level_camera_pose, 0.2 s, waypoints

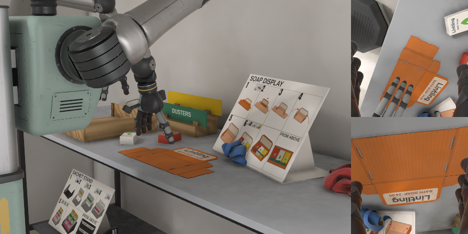R -61 356 1566, 16 97 20, -62 -6 78, 126, tips 0 -75 145, 23 74 147, 0 74 147, -23 74 147. L -216 243 1702, 0 100 0, 53 0 85, 126, tips 0 76 145, 23 -74 147, 0 -74 147, -23 -74 147. Base. Camera 453, 0 19 98, 100 0 0
R485589642516597520438494578126t500500500i500500500m500500500r500500500 L446561675500600500553500585126t500500500i500500500m500500500r500500500 B500500500

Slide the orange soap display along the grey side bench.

R485599643526593527439494579126 L446561676
